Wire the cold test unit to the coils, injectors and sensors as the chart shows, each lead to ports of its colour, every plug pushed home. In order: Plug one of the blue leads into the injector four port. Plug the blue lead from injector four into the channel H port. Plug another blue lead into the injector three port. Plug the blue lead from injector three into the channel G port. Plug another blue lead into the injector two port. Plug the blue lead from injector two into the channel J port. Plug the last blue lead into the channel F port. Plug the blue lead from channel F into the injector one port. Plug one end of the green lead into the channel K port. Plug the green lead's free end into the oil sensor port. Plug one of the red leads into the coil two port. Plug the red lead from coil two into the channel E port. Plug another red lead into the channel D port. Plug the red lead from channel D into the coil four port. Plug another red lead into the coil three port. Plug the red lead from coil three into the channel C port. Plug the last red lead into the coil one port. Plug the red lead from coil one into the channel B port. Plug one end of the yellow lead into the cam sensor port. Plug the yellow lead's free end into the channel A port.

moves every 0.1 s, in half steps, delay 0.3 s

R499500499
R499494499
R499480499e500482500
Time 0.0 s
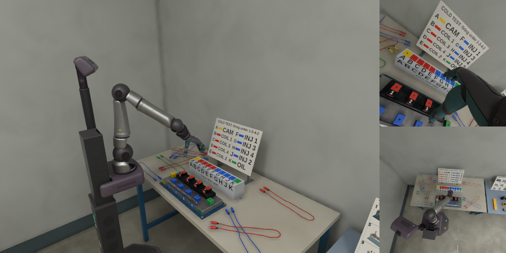C519 R498655583500600500584500555096t515488623i521606624m504606625r487607622l472604602e404555567

R499462499e500464500
R499444499e499448499
R499434499e494442497
R499432499e494442497
R499436499e497442497
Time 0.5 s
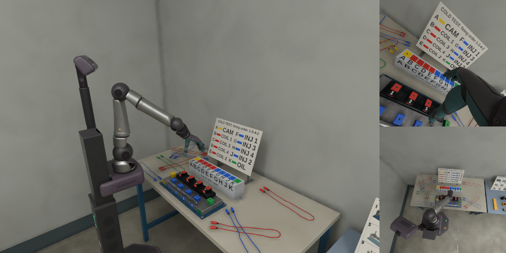C519 R498653583500600500584500555096t515488623i521606624m504606625r487607622l472604602e403553567

R500450497e506444503
R500468497e509458505
hold
hold
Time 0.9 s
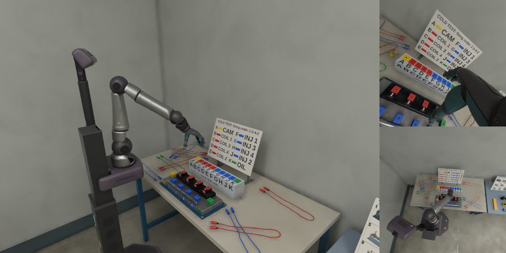C519 R498641583500600500584500555096t515488623i521606624m504606625r487607622l472604602e403541567

hold
hold
Rm500499500
Ri498500500m500488501r500494501l500499500
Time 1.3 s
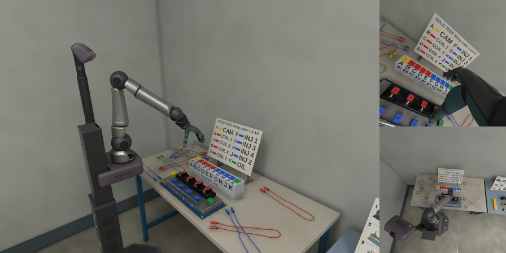C519 R498639583500600500584500555096t515488623i521606624m504606625r487607622l472604602e404538567

Ri496500500m500457488r500467498l502482507
Ri495500500m502443464r502439474l505451500
Rm502458455r502447453l507438474
Ri498500500m502482467r504472453l505458452
Rl503486463
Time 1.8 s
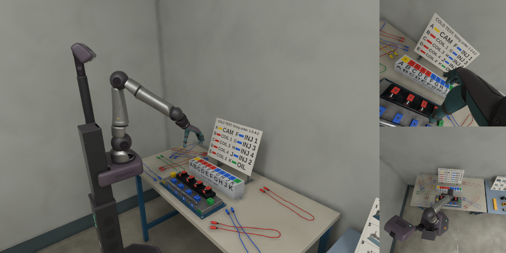C519 R498639583500600500584500555086t515488623i518605624m504573619r487582622l473592607e403538567

Rm500498493r500499492l500502484
Rm500500496r500500498l500501496
R500502500t500510501i500490501r500501496l501501496
R501506501501500501500t500512501i500489501
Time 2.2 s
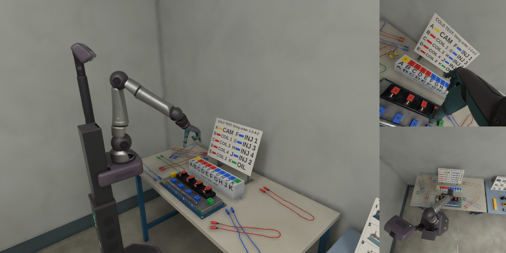C519 R498639583500600500584500555071t515488623i515605624m506543577r490539570l478538563e403538567

R502514504506500503500t500513500i500487499
R505524507507502504500i500494500
R508534509510502506500t500504499i500495498
R509544511513502506500t500504499i500497500
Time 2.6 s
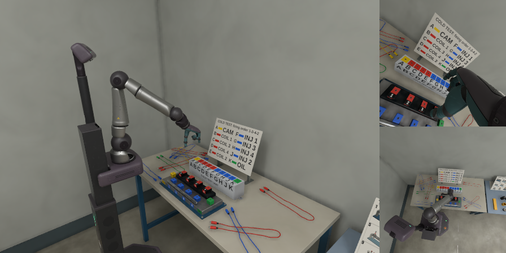C519 R498640583499600501584500555053t515500624i515593625m506544575r490540566l479539559e405538568

R511550512515504508500t500507501i500493500m500500498r500500498l500500499
R511552512515504508500t500500499i500500499m500500499r500500499l500499500
R509552514515506508500t500501500i499500500
R509550514515506508500t500503501i500497500m500500499r500500499l500500499
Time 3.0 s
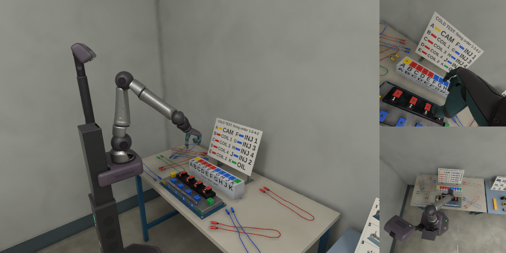C519 R499646585496600507584500554043t515507623i515586624m506544574r490540566l479540559e412540571

R509550514513508506500t500498499i500502499m500500501r500500501l500500501
R508548512512508505500l500500501
R506546511510508504500
R503544511510508504500t498499499
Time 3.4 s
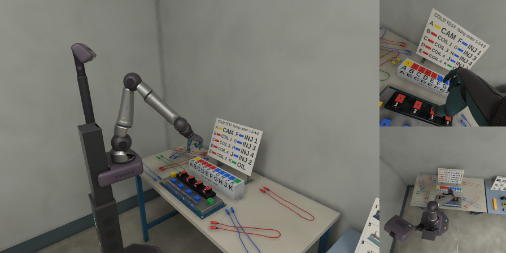C519 R501654588492598515586500551041t515508624i515584624m506544573r490540565l479539559e422542574

R503542511509510502500
R502542510509510502500
R503540508508512500500
R503540508508512500500
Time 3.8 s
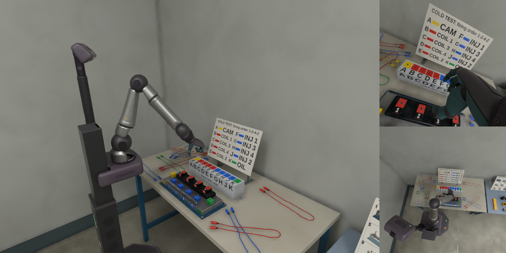C519 R502662591490597521588499547045t514505622i515588622m506544574r490540566l479539560e429545575

R505540510507512501500
R505540510507510501500
R503540511507510501500
R502540510507508501500
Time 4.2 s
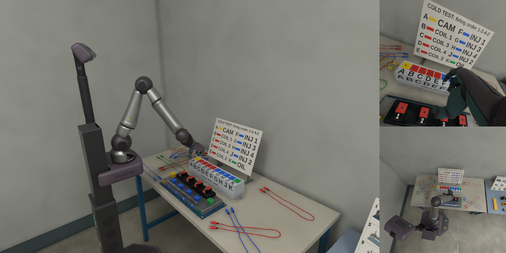C519 R503668593491596526591497541045t514505622i515588622m506544574r490540566l479539560e435548576

R502540510506508503500
R503542508506508503500
R505542510506508503500
R505542510506508503500
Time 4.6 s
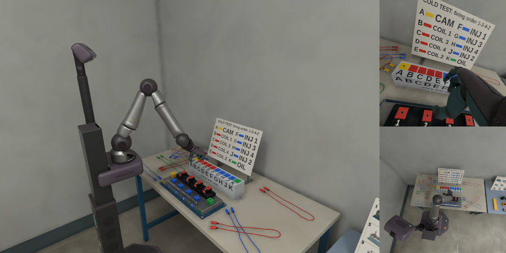C519 R504675594491595530593497537045t514505622i515588622m506544574r490540566l479539560e441552578

R503542511506506503500
R503542511504506501500
R503542511504506501500
R503544511504506501500
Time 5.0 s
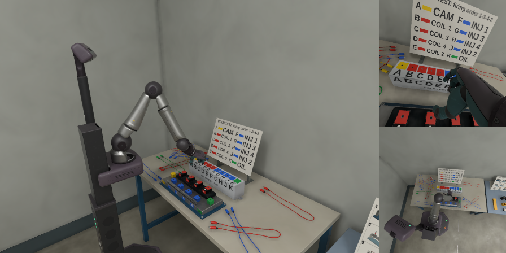C519 R505681596491594533594497533045t514505622i515588622m506544574r490540566l479539560e446555579

R503542511504506501500
R503538508
R502532507503504500500
R500524506
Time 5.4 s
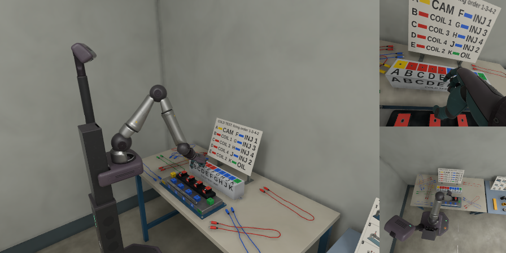C519 R506689598491593536596498530045t514505622i515588622m506544574r490540566l479539560e453562582

R500516503501502499500
hold
hold
hold
